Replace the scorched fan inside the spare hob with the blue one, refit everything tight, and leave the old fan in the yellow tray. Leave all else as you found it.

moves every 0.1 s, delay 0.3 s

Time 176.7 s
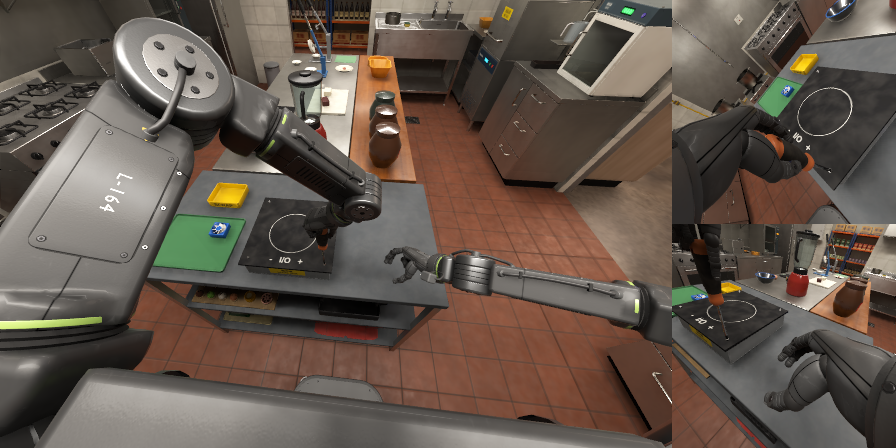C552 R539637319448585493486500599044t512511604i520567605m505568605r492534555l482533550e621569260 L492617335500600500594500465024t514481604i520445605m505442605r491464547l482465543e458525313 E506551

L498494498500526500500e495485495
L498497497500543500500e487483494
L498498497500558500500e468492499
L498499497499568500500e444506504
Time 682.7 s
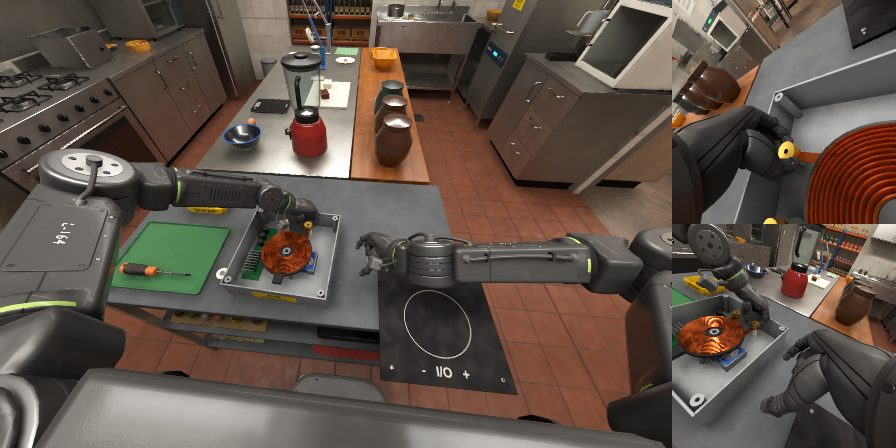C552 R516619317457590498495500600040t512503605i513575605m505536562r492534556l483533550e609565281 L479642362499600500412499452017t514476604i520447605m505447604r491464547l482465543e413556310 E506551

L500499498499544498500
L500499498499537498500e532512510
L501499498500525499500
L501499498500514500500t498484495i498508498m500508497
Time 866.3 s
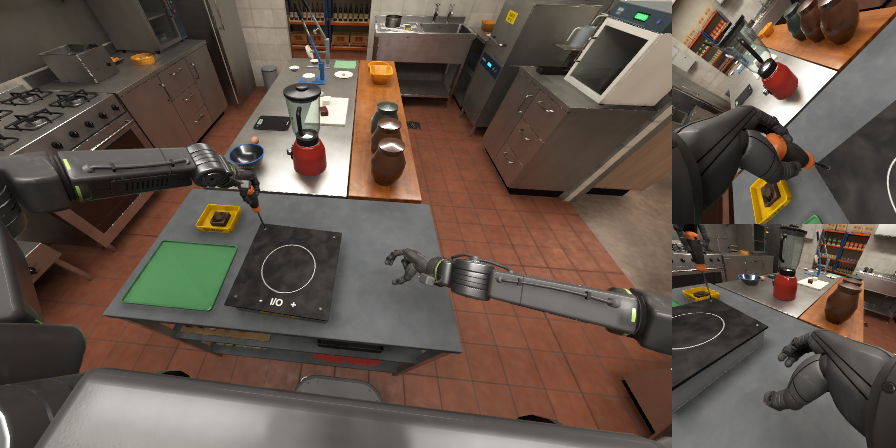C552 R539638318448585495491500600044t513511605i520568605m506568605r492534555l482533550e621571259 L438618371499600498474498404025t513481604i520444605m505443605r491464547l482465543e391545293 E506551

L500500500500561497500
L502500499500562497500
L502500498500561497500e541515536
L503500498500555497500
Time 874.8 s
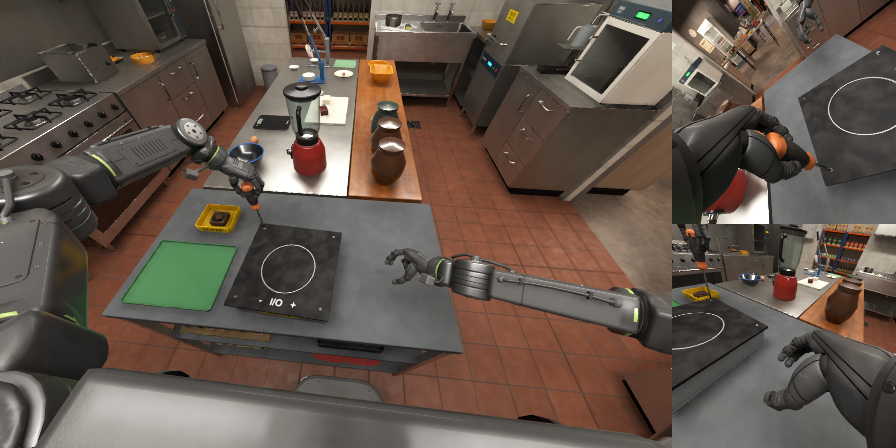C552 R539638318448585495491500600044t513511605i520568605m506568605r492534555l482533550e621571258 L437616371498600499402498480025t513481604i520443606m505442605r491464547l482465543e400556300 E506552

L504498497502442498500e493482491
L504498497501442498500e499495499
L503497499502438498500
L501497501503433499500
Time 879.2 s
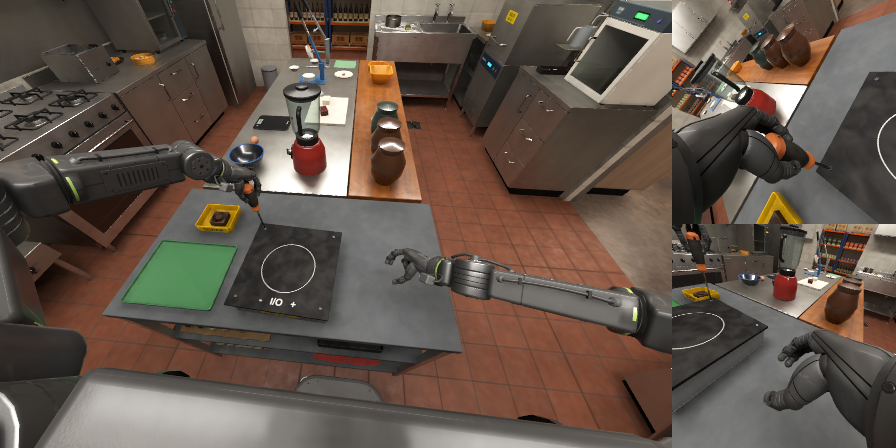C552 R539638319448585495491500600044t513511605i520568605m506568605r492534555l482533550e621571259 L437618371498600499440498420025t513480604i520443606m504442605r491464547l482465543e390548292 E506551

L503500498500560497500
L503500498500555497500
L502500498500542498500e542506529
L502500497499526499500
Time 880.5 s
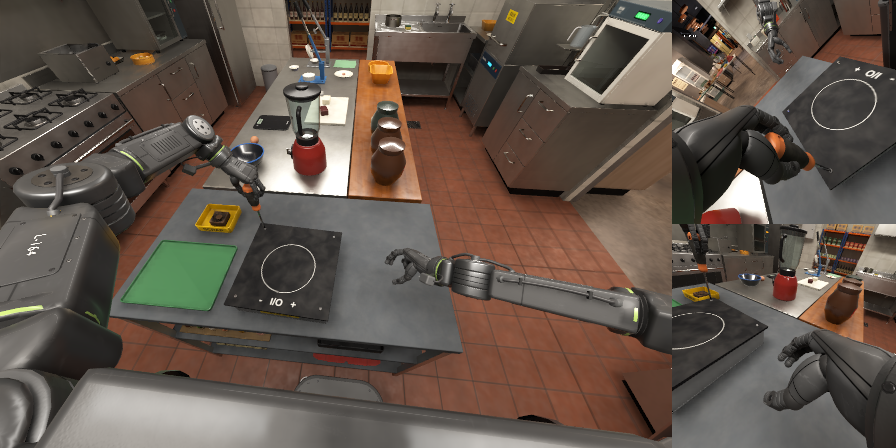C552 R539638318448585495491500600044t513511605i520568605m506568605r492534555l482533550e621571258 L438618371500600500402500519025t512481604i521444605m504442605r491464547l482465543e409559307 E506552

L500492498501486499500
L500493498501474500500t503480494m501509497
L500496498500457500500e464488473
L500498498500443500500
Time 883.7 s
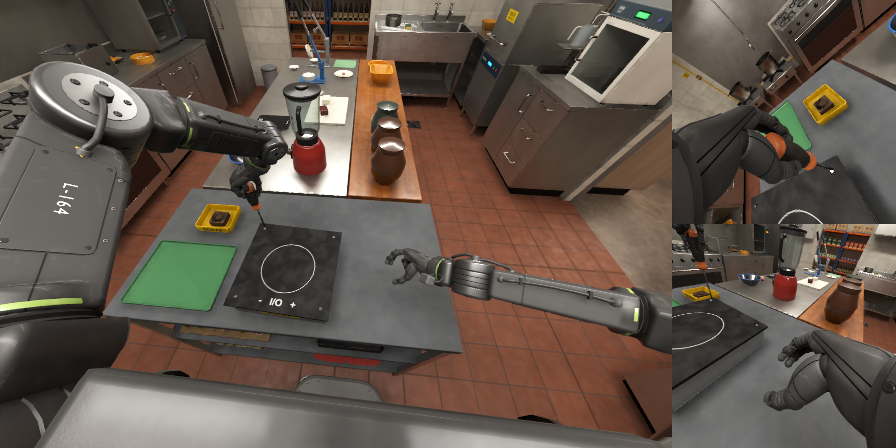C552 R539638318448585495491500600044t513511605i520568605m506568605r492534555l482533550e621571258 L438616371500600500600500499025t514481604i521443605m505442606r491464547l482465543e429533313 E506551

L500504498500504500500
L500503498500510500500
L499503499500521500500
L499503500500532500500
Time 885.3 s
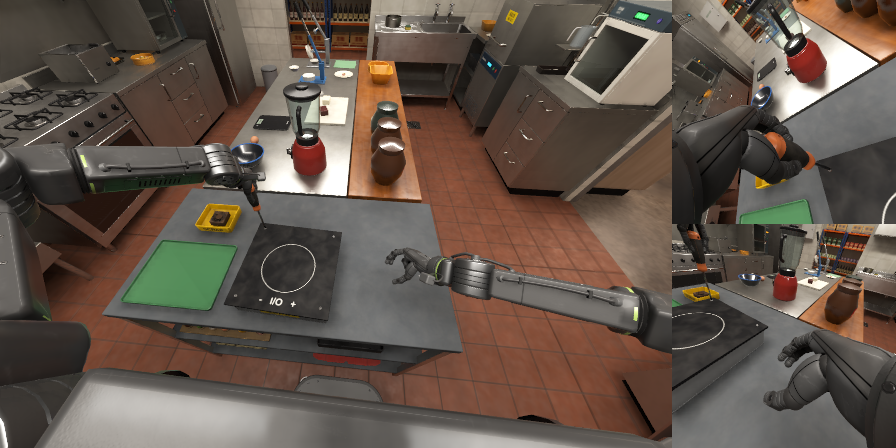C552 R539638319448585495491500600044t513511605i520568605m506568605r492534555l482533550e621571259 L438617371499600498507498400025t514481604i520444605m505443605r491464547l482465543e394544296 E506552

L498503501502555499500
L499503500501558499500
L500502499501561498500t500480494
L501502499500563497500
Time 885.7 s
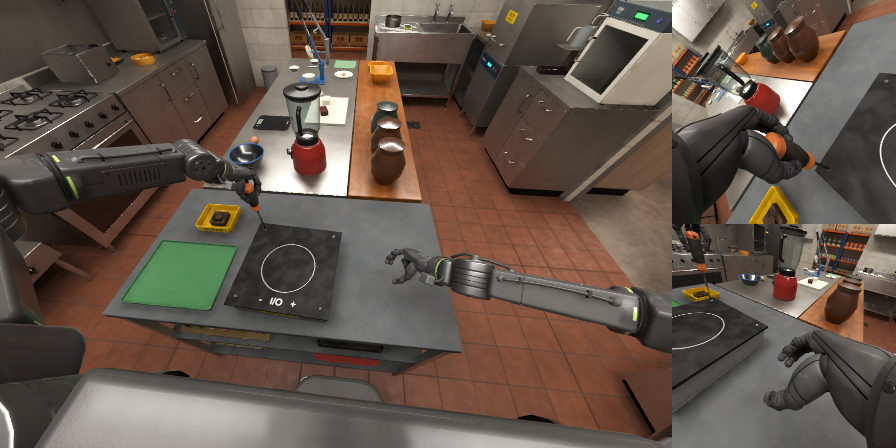C552 R539638319448585495491500600044t513511605i520568605m506568605r492534555l482533550e621571259 L438617371498600498447497415025t514481604i520444605m505443605r491464547l482465543e390547292 E506552

L502503498500561497500e540517534
L502502498500556497500
L502502497500544498500
L501502497500528499500
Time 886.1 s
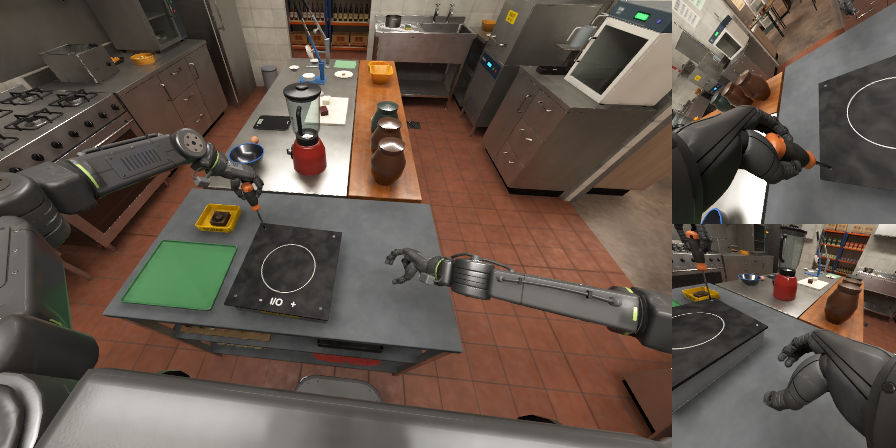C552 R539638319448585495491500600044t513511605i520568605m506568605r492534555l482533550e621571259 L437617372497600500407498464025t514481604i520444605m505443605r491464547l482465543e395556297 E506552

hold
L499502498
hold
hold
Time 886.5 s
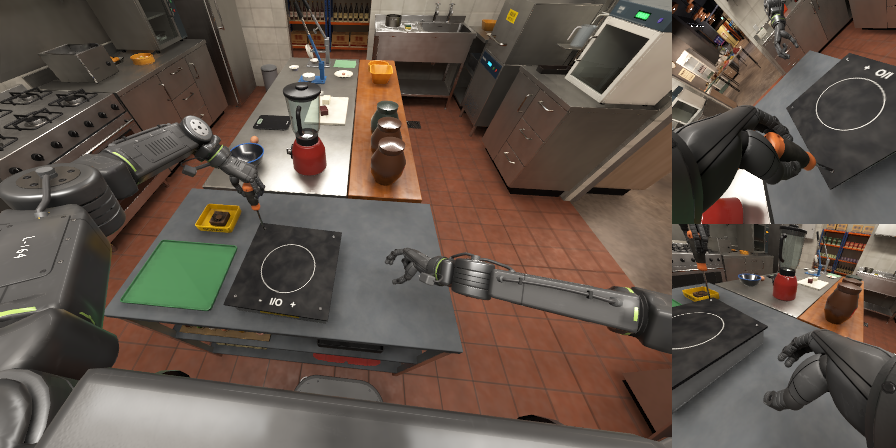C552 R539638318448585495491500600044t513511605i520568605m506568605r492534555l482533550e621571259 L438617371500600500401500515025t513481604i520444605m505442606r491464547l482465543e407558306 E506552

hold
L500498499500499500500
L500494498500495500500
L499493498500486500500t503480495
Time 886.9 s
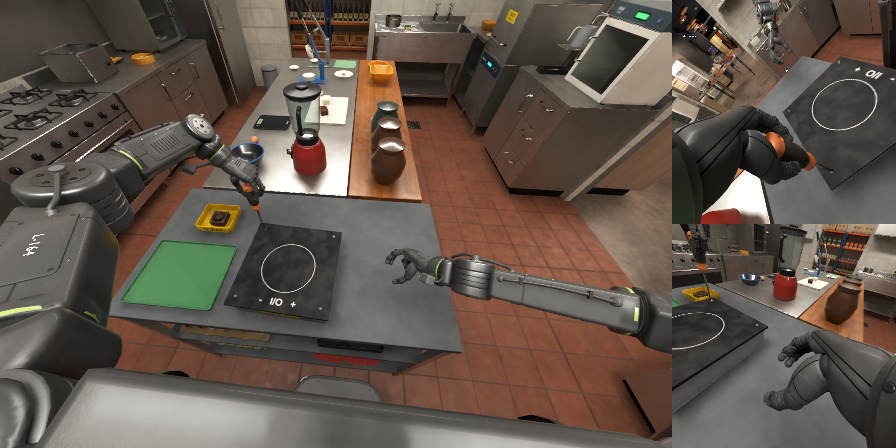C552 R539638318448585495491500600044t513511605i520568605m506568605r492534555l482533550e621571259 L438617371500600500402500519025t513481604i520444605m505442606r491464547l482465543e408559307 E506552

L499493498500474500500e475492484
L499494498500457500500e464488473
L500495497500443500500e460483468
L500496497500435500500e463478467
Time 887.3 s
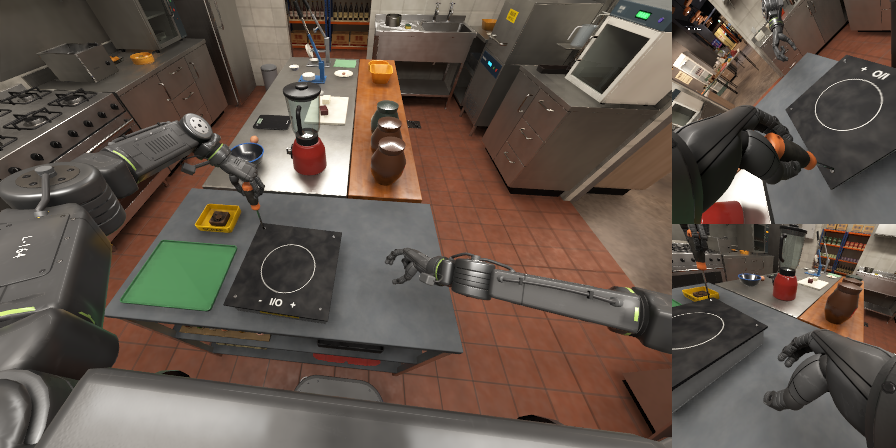C552 R539638318448585495491500600044t513511605i520568605m506568605r492534555l482533550e621571258 L438616371500600500401500511025t513481604i520444605m505442606r491464547l482465543e406558305 E506551

L501496497501433499500e473473472
L503496498502436498500e484471482
L504496497502440498500e491480489
L504495497502441498500e496492495
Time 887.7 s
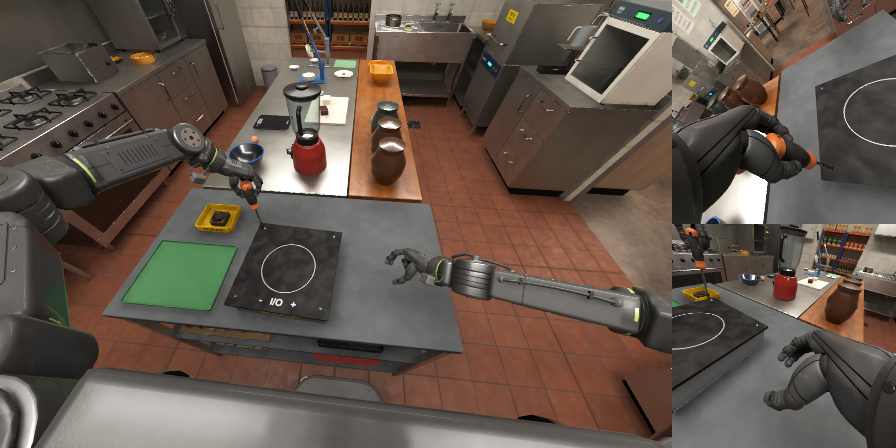C552 R539638318448585495491500600044t513511605i520568605m506568605r492534555l482533550e622571258 L437616371497600499412497452025t514481604i520443605m505442606r491464547l482465543e395553296 E506552

L503495498502437498500
L501494500503432499500
L500494502503427500500
L501494502503425501500e533494532
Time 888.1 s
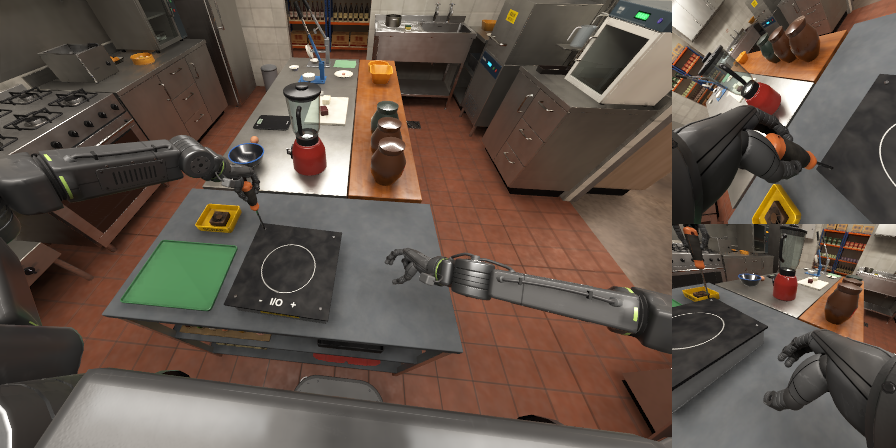C552 R539638318448585495491500600044t513511605i520568605m506568605r492534555l482533550e621571258 L438615370498600497462496408025t514481604i520443605m505442606r491464547l482465543e390546291 E506551

L501494501502425501500e544487538
L501495500502425502500t501480494i498509498m499510496e556477541
L501495499501425502500e569466541
L500495498500427503500e579461537
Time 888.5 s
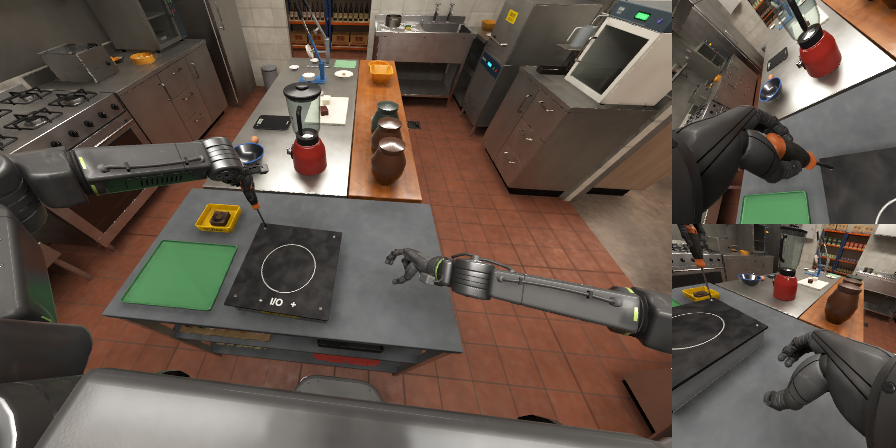C552 R539638318448585495491500600044t513511605i520568605m506568605r492534555l482533550e622571259 L438614371501600498538497408025t514481604i520443605m505442606r491464547l482465543e395546296 E506551

L499493498500437503500e576465528
L499491499501450502500e563475519
L500492500501469501500e543486511
Le524494506
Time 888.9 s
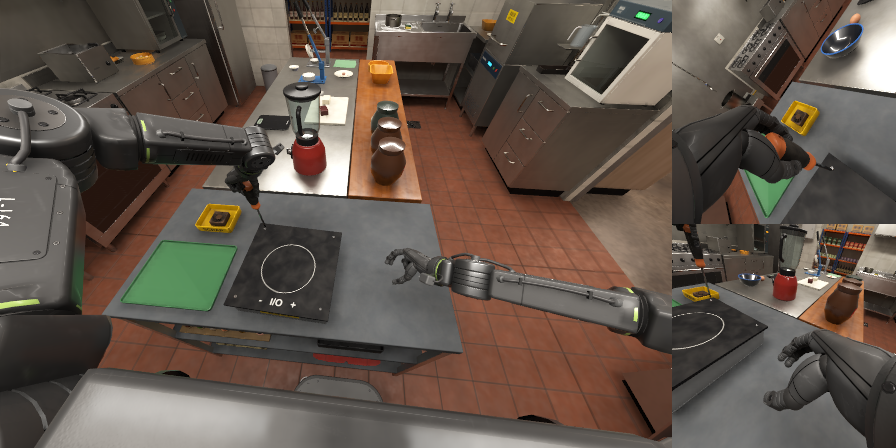C552 R539638318448585495491500600044t513511605i520568605m506568605r492534555l482533550e621571258 L438614370502600498593498463025t514481604i520443606m504442606r491464547l482465543e413537308 E506551

L499497499t500481494i499510497
hold
L499499498500499501500
hold
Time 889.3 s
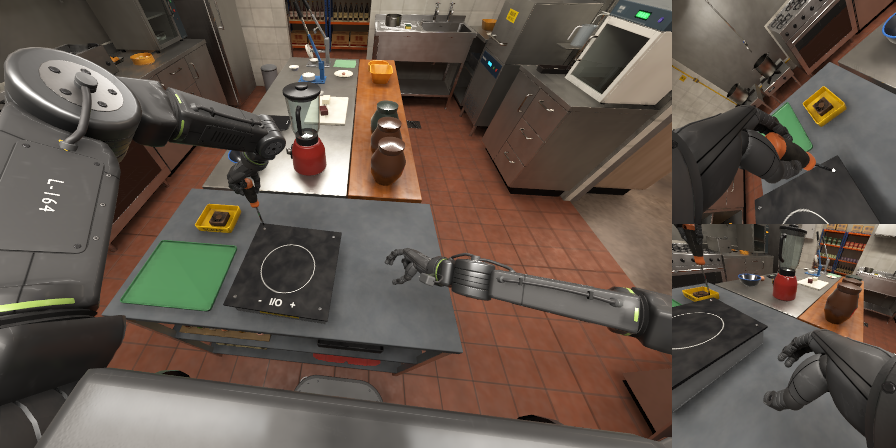C552 R539638318448585495491500600044t513511605i520568605m506568605r492534555l482533550e621571258 L438612371501600500600499497025t514480604i520443606m504442606r491464547l482465543e428530312 E506552

L500499499
hold
hold
L499503498500500499500
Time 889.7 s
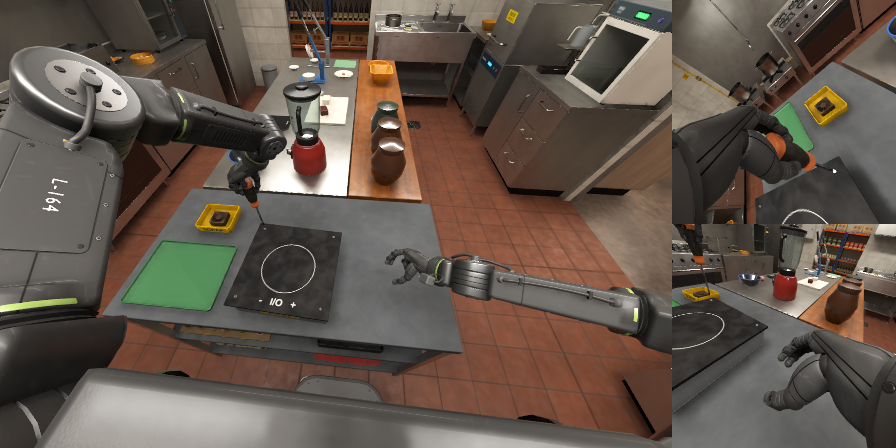C552 R539638318448585495491500600044t513511605i520568605m506568605r492534555l482533550e621571258 L438612370500600500600500498025t513481604i520443605m504442606r491464547l482465543e429530312 E506552

L499507498
L499510498
L499510498
L499507498
hold
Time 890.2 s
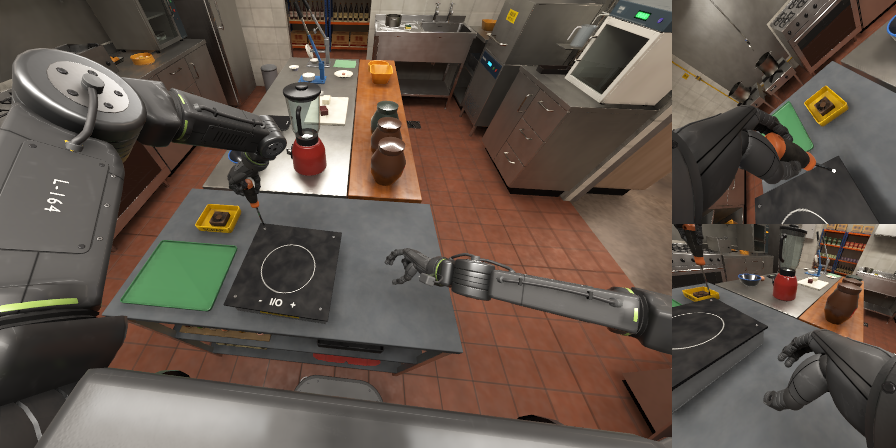C552 R539638318448585495491500600044t513511605i520568605m506568605r492534555l482533550e621571258 L438613370500600500600500498025t513481604i520443605m504442606r491464547l482465543e429531313 E506551

L499501499
hold
hold
Lt499481494
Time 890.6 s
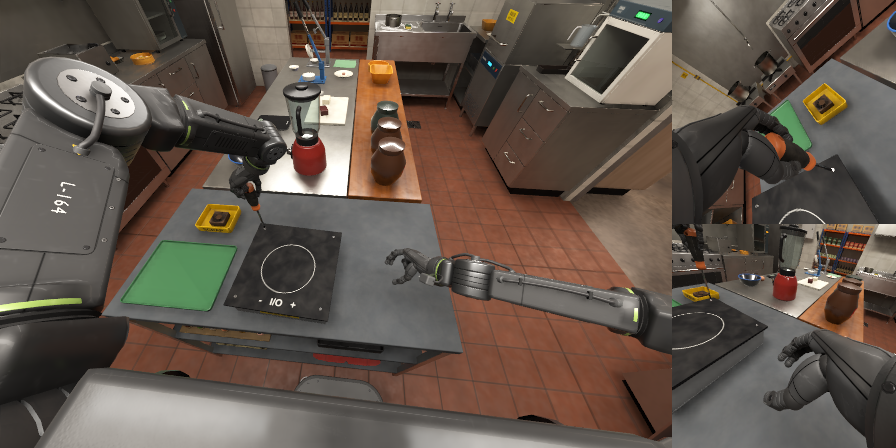C552 R539638318448585495491500600044t513511605i520568605m506568605r492534555l482533550e621571258 L438616370500600500600500498025t513481604i520443605m504442606r491464547l482465543e429532313 E506551

hold
hold
L499500498
L499502498501499500500t502481495
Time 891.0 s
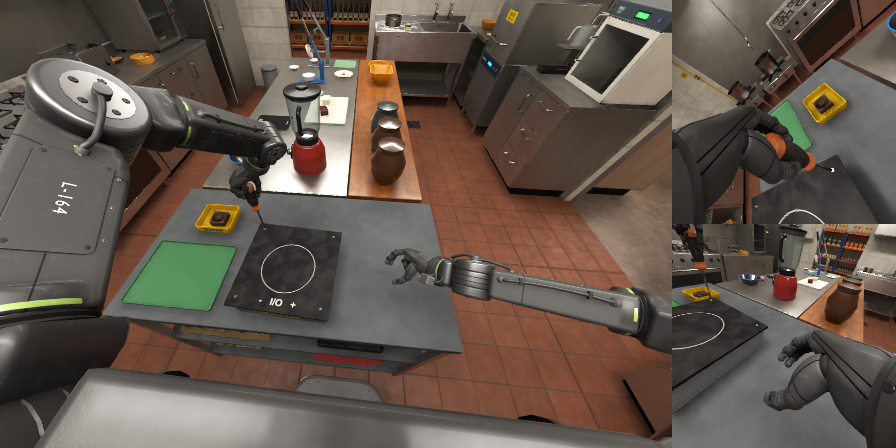C552 R539638318448585495491500600044t513511605i520568605m506568605r492534555l482533550e621571258 L438616370500600500600500498025t512481604i520444605m504442606r491464547l482465543e429533313 E506552

L499504499
L499505499
hold
hold
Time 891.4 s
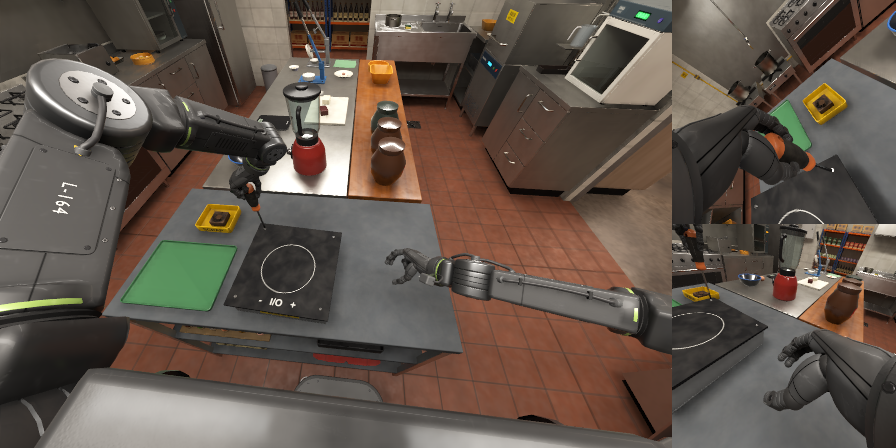C552 R539638318448585495491500600044t513511605i520568605m506568605r492534555l482533550e621571258 L438617370500600500600500499025t511481604i520444605m504442606r491464547l482465543e429533313 E506551

hold
L500500498
hold
Lt503480495
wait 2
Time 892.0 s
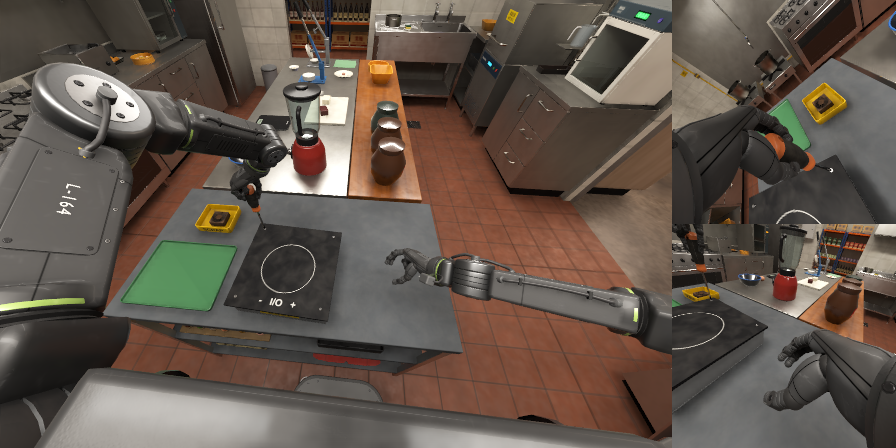C552 R539638318448585495491500600044t513511605i520568605m506568605r492534555l482533550e621571258 L438618371500600501600500499025t511481604i520444605m504442606r491464547l482465543e429534313 E506551

L499501499
hold
hold
L499501499500503500500
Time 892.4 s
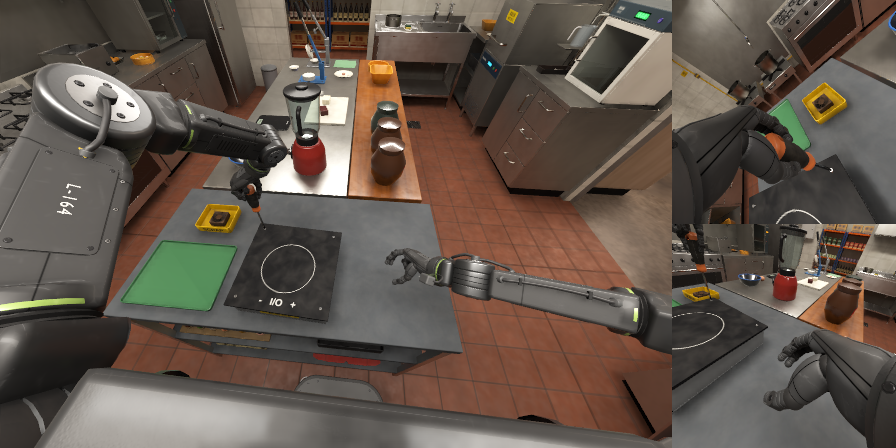C552 R539638318448585495491500600044t513511605i520568605m506568605r492534555l482533550e621571258 L438618371500600501600500499025t512481604i520444605m504442605r491464547l482465543e429534314 E506551

L499501499500508500500
L498501500500521500500
L498501500500534500500e479494492
L499502499500544500500e464499487
L499502498500549500500e452509483
L499501498500551500500e444518478
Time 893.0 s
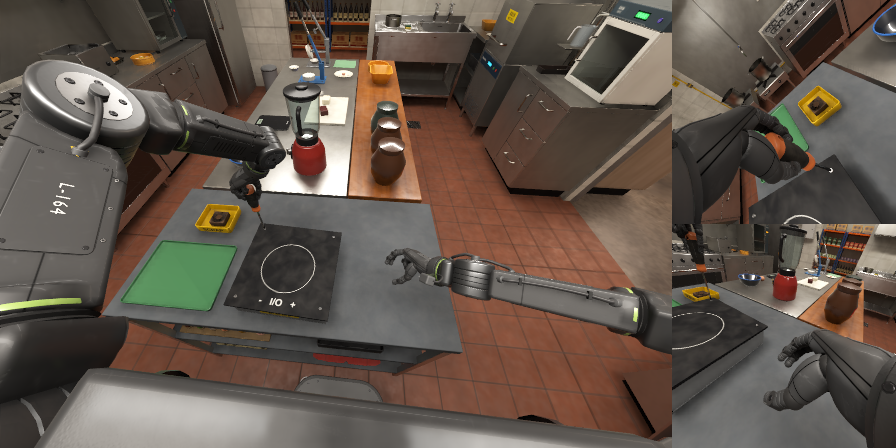C552 R539638318448585495491500600044t513511605i520568605m506568605r492534555l482533550e621571258 L437618371500600500599500486025t512481604i520444605m504442605r491464547l482465543e428533313 E506551

L499501499501549500500e445525476
L499500500501536500500e459523481
hold
hold
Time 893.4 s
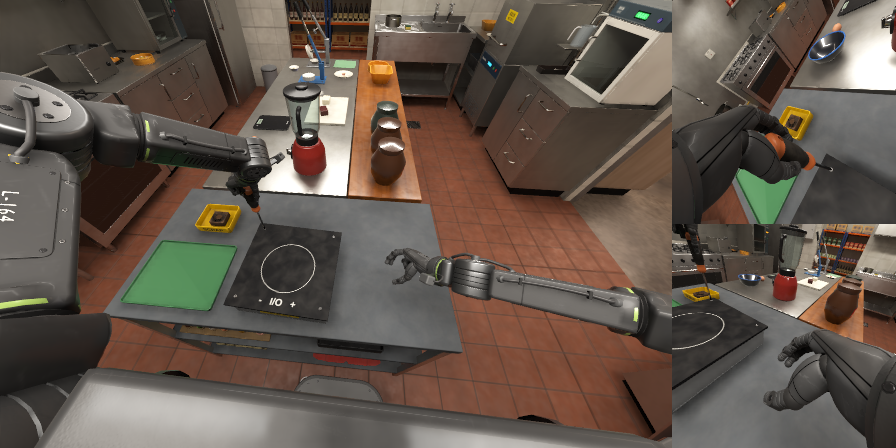C552 R539638318448585495491500600044t513511605i520568605m506568605r492534555l482533550e621571259 L437618371500600499579499438025t513481604i520444605m504443605r491464547l482465543e415534308 E506551

hold
hold
hold
L499500498500508500500e493506496
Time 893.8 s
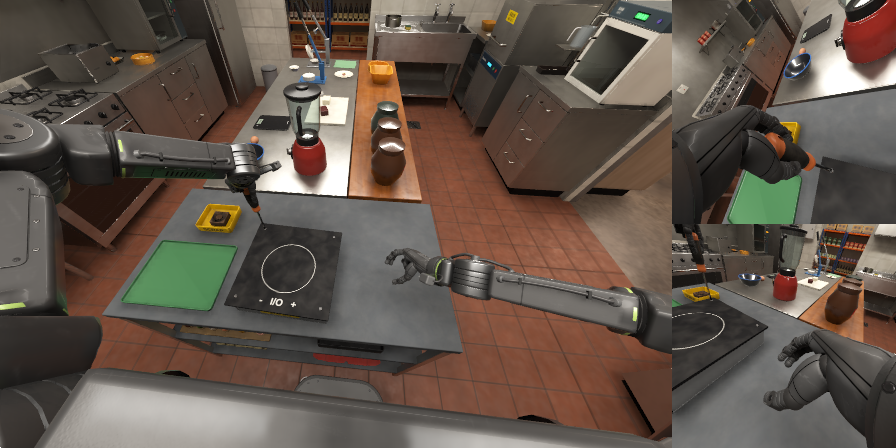C552 R539638318448585495491500600044t513511605i520568605m506568605r492534555l482533550e621571259 L438618371500600500562500421025t513481604i520444605m504443605r491464547l482465543e405539304 E506551

L499500499500516500500e486510491
L499501499500525500500e479516486
L499500499501530500500
L499500498501533500500
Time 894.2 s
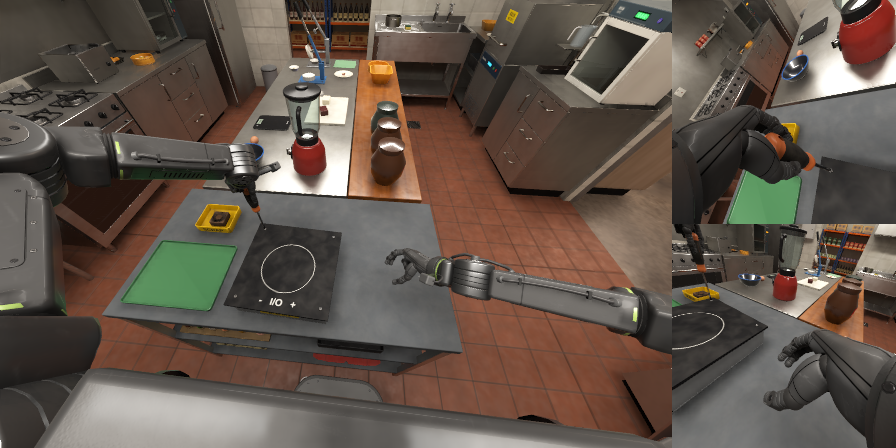C552 R539638318448585495491500600044t513511605i520568605m506568605r492534555l482533550e621571259 L437618371500600500558500419025t513481604i520444605m504443605r491464547l482465543e404540303 E506551

L499500499501535500500e480511483
L499500499500535500500
L499500499500535499500
L499500499500535499500
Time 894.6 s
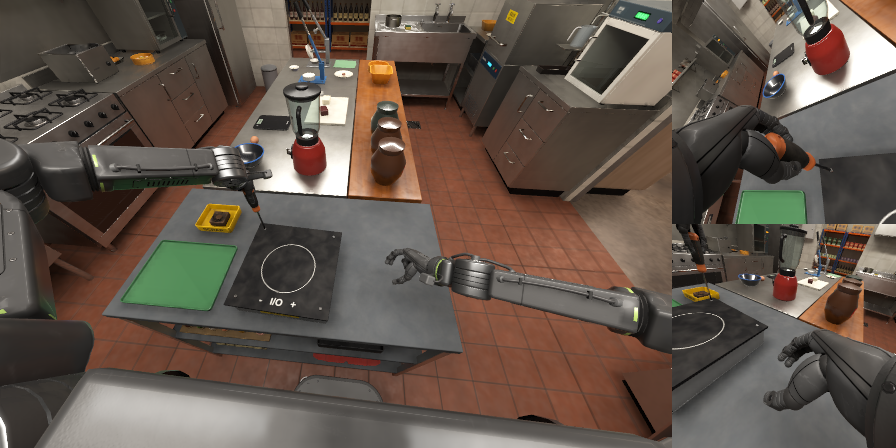C552 R539638318448585495491500600044t513511605i520568605m506568605r492534555l482533550e621571259 L438618371500600500530500405025t513481604i520444605m504443605r491464547l482465543e397543298 E506551

L499500499500536499500
L499500499501536500500e493507493
L499500500501536500500
L499500500501535499500t498480494m501509497
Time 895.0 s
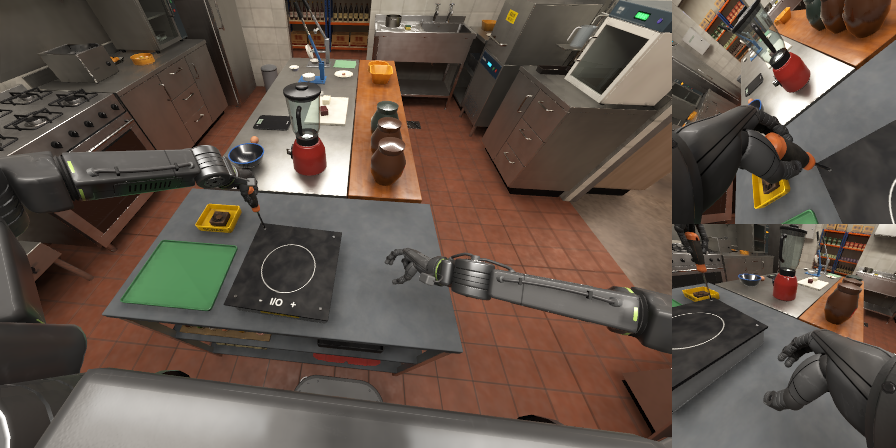C552 R539638318448585495491500600044t513511605i520568605m506568605r492534555l482533550e621571259 L438618371500600499491499400025t514481604i520444605m504443605r491464547l482465543e392545293 E506551

L499500500501535499500
L500500500501535499500
L500500500501536499500
L500500499501536499500t496480494
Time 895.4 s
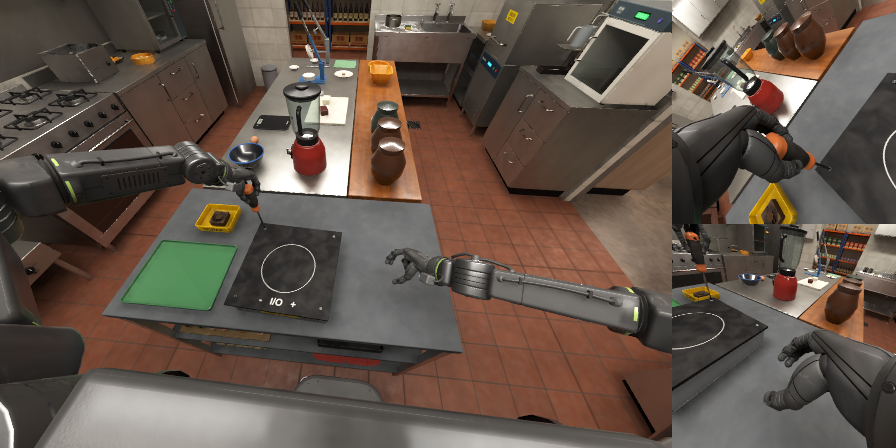C552 R539638318448585495491500600044t513511605i520568605m506568605r492534555l482533550e621571259 L437618371500600499454499411025t516481604i520443605m505443605r491464547l482465543e390547291 E506552

L501500499501535499500
L501500498501529499500
L500499499500499500500t494480494m500508497
hold
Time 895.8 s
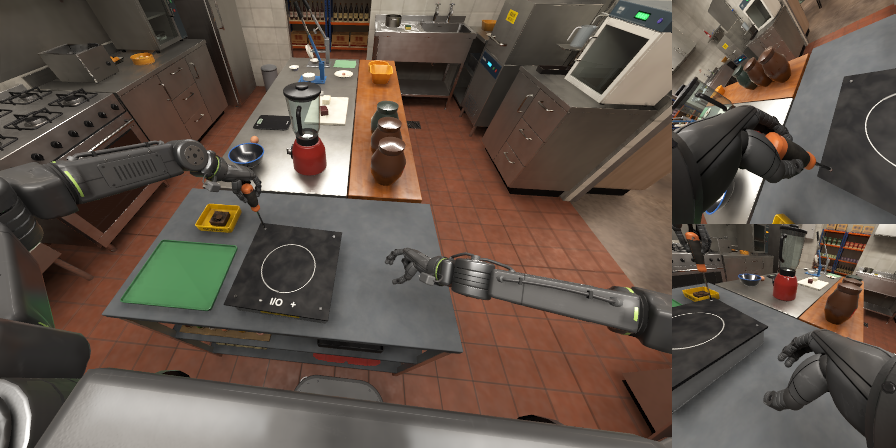C552 R539638318448585495491500600044t513511605i520568605m506568605r492534555l482533550e621571259 L437618371499600499424499435025t517481604i520443605m505443605r491464547l482465543e390551292 E506551

Lt493480494
hold
hold
L501499499500497500500
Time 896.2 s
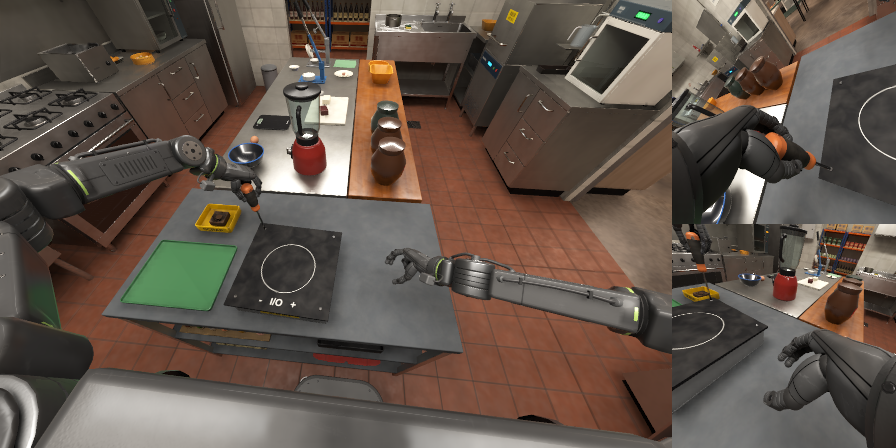C552 R539638318448585495491500600044t513511605i520568605m506568605r492534555l482533550e621571258 L437618371499600500421499439025t515481604i520443605m505443605r491464547l482465543e391553293 E506551

L501498499500495500500
L501496498500495500500
L500493498
L500489498
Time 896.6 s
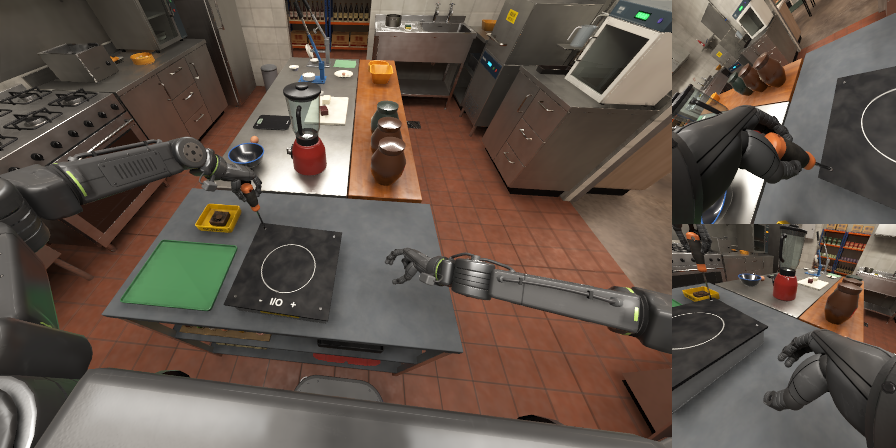C552 R539638318448585495491500600044t513511605i520568605m506568605r492534555l482533550e622571258 L437618371499600500423499436025t514481604i520443605m505442605r491464547l482465543e391553292 E506552

L500485499
L501479498
L501479497t500482495m500512496
L501484498t503482495
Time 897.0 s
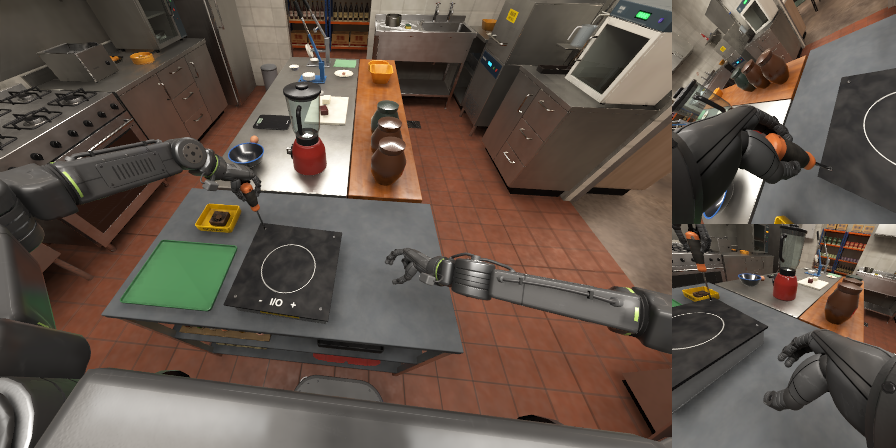C552 R539638318448585495491500600044t513511605i520568605m506568605r492534555l482533550e622570258 L437617371500600499426499433025t512480604i520443605m505442606r491464547l482465543e390552291 E506552

hold
Lt505482495
hold
Lt506481495
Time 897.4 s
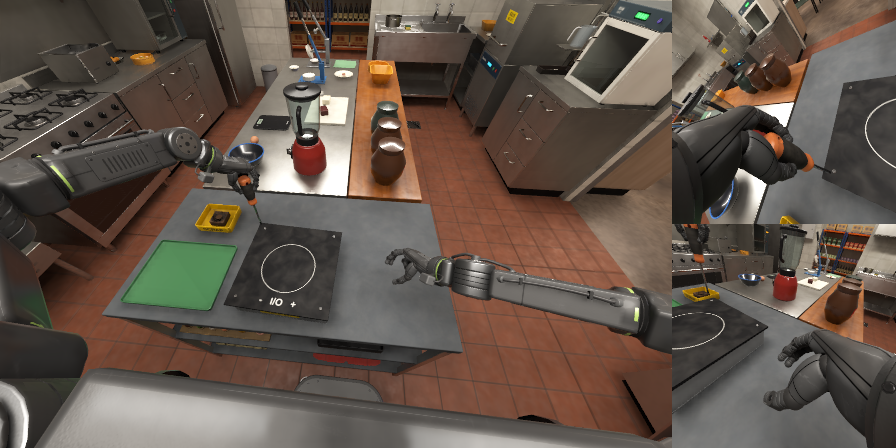C552 R539638318448585495491500600044t513511605i520568605m506568605r492534555l482533550e621571259 L437611371500600500425499433025t507480604i520444605m506441606r491464547l482465543e389550291 E506552

hold
hold
hold
hold
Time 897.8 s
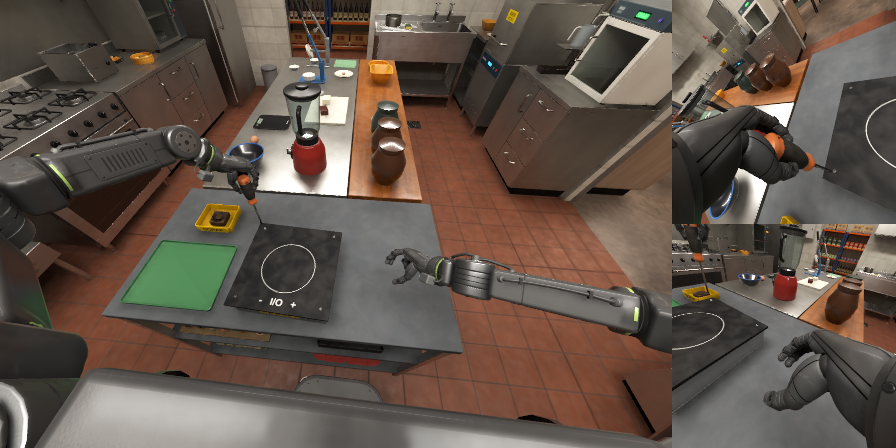C552 R539638318448585495491500600044t513511605i520568605m506568605r492534555l482533550e622571258 L437610371500600499425499433025t510481604i520444605m506442606r491464547l482465543e390550291 E506551

L501499499
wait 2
Lt504480494 B496500500
B484498500
B469496501
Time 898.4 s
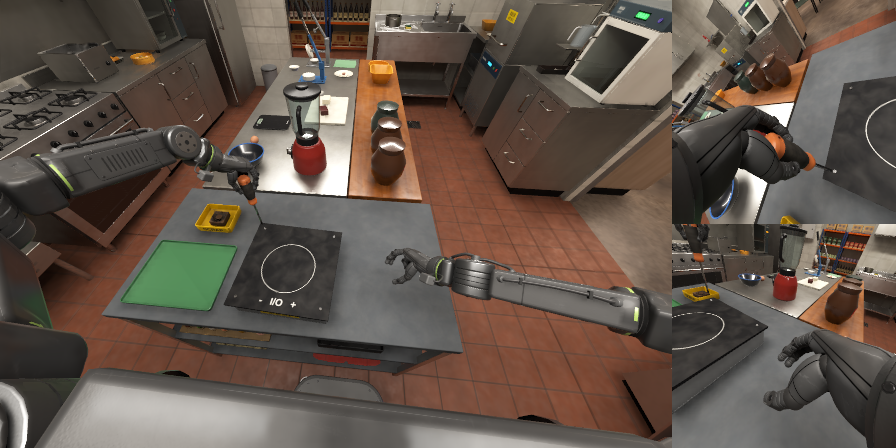C552 R539638318448585495491500600044t513511605i520568605m506568605r492534555l482533550e622571258 L437610371500600499425499433025t511481604i520444605m506442606r491464547l482465543e390550291 E506551

B456495501
B449494501
B448494501
B455494501
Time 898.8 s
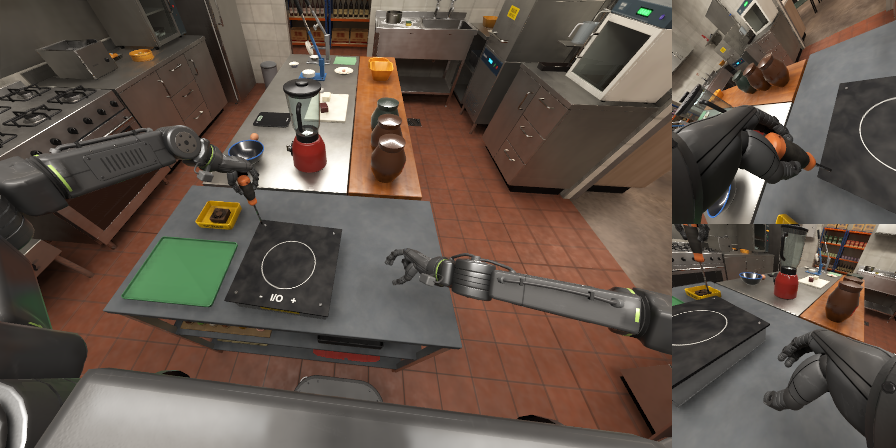C552 R539638316448585495490500600044t513511605i520568605m506568605r492534555l482533550e622570254 L437611369500600499425499433025t513481604i520444605m506442606r491464547l482465543e389549287 E506551

B467496501
B484498501
hold
hold
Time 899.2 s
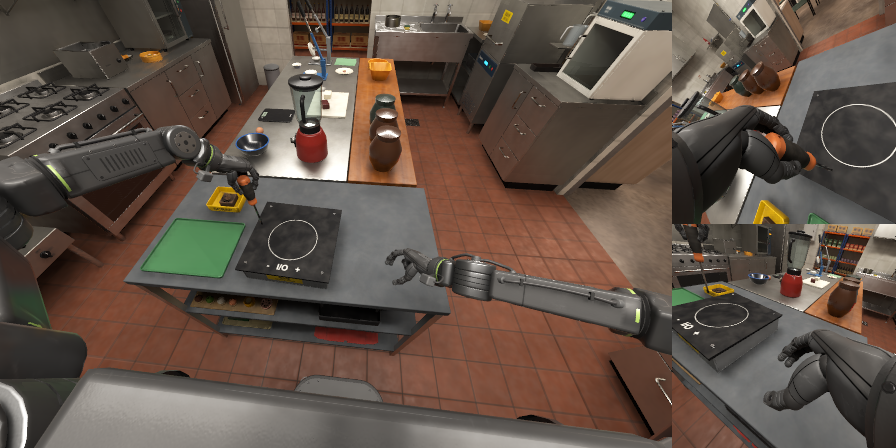C551 R539637319448585496491499600044t513511605i520568605m506568605r492534555l482533550e622571261 L437609372500600500425500433025t513481604i520444605m506442606r491464547l482465543e390550294 E506552

hold
hold
hold
hold
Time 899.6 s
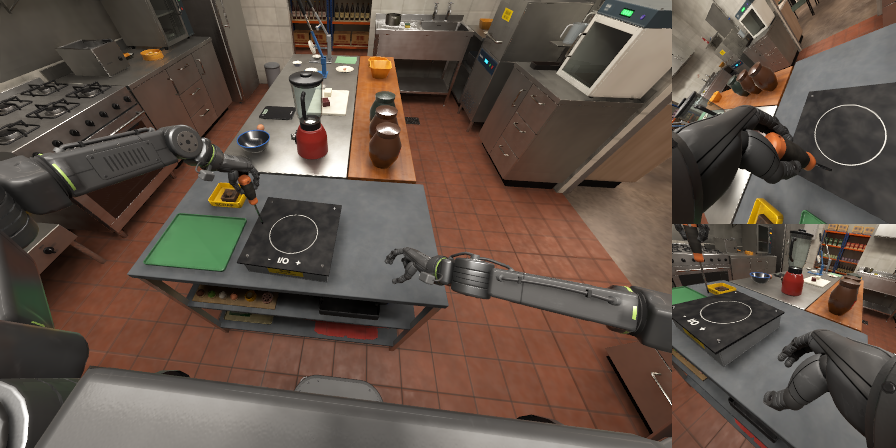C552 R539638319448585495491500600044t513511605i520568605m506568605r492534555l482533550e621571259 L437611371500600499425499433025t513481604i520444605m506442606r491464547l482465543e390550291 E506552

hold
hold
hold
hold
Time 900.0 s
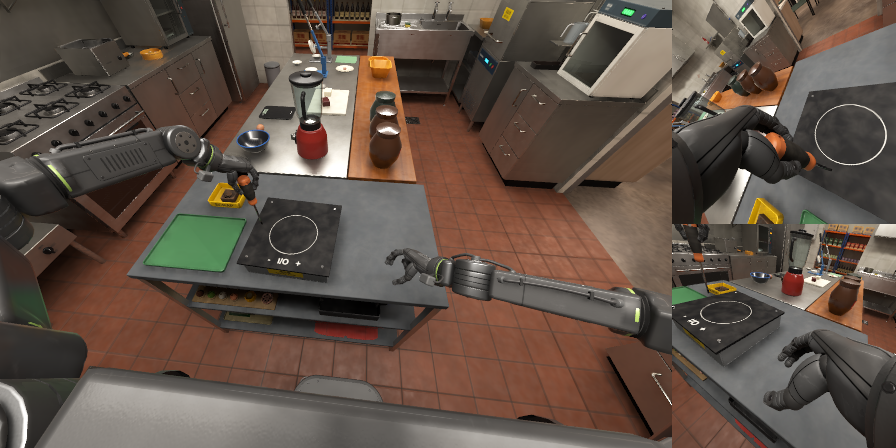C552 R539637318448585496491499600044t513511605i520568605m506568605r492534555l482533550e622571259 L437610371500600500425499433025t513481604i520444605m506442606r491464547l482465543e389550291 E506552

hold
L513497487500486501500
L526497479500472501500
L539496471500460500500
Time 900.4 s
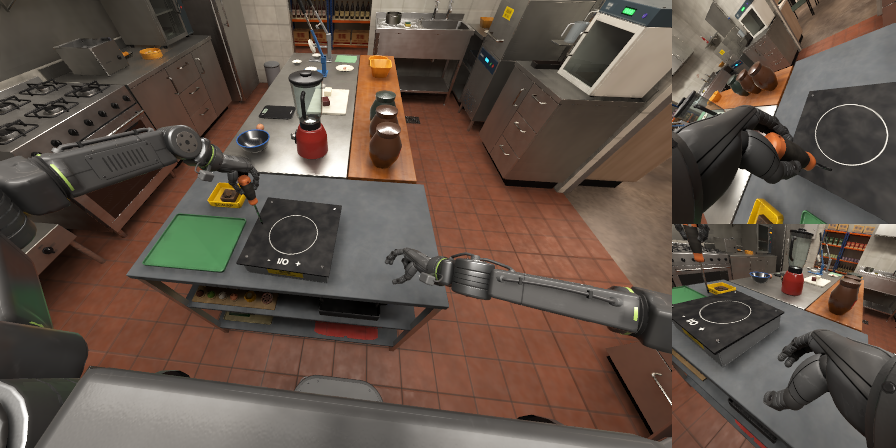C552 R539638318448585495491500600044t513511605i520568605m506568605r492534555l482533550e621571258 L437611371500600499425499433025t513481604i520444605m506442606r491464547l482465543e390550290 E506551

L545494467501454499500
L549493465502450499500
L551493464503446499500
L553493464504442499500
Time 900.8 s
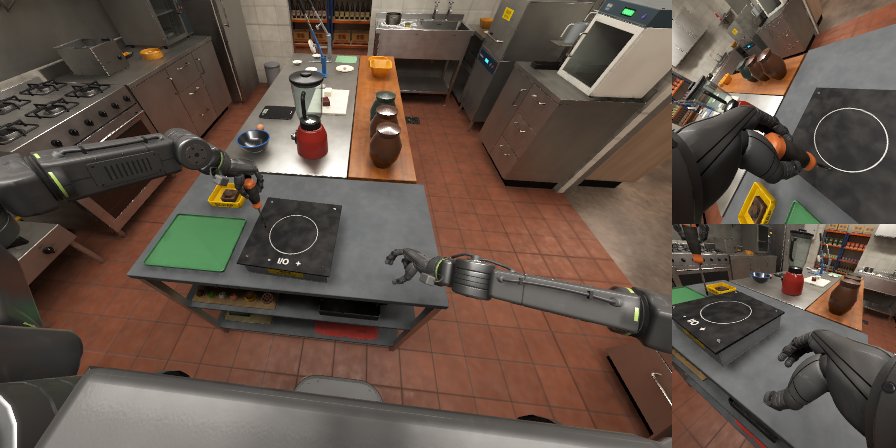C552 R539638318448585495491500600044t513511605i520568605m506568605r492534555l482533550e622571258 L443610366498600498443497418025t513481604i520444605m506442606r491464547l482465543e389546289 E506552

L555495462503440499500e562480550
L557498461502440499500e592448553
L555500460501440501500e618427545
L551500460501439502500e631427528
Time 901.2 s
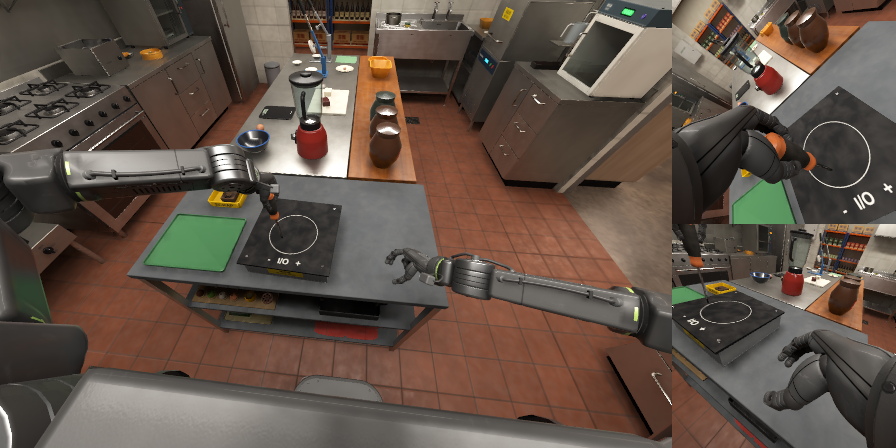C552 R539638318448585495491500600044t513511605i520568605m506568605r492534555l482533550e622571259 L459609355499600498496498400025t514481604i520444605m506442606r491464547l482465543e394544296 E506552

L549500460501438503500e630444511
L546500462501442503500e615464499
L533499472501458502500e579482495
L519499484e544493495
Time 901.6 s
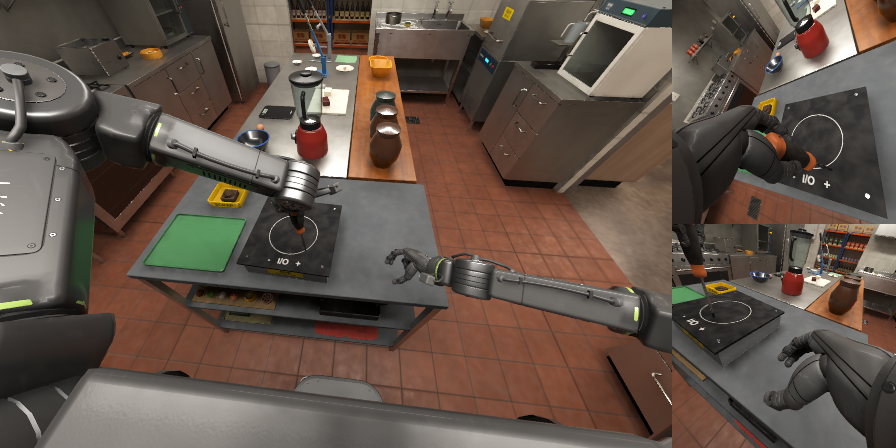C552 R539638318448585495491500600044t513511605i520568605m506568605r492534555l482533550e621571258 L477610342502600498557497418025t514481604i520444605m506442606r491464547l482465543e426527310 E506551

hold
hold
hold
hold
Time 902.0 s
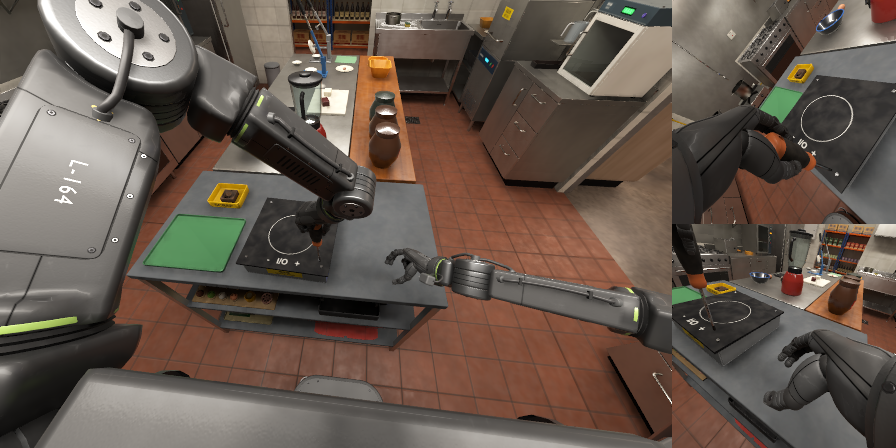C552 R539638318448585495491500600044t513511605i520568605m506568605r492534555l482533550e620571259 L488610333499600500590501456025t514481604i520444605m506442606r491464547l482465543e453518310 E506551

L500499498
hold
L499501498
L498505499e504502501
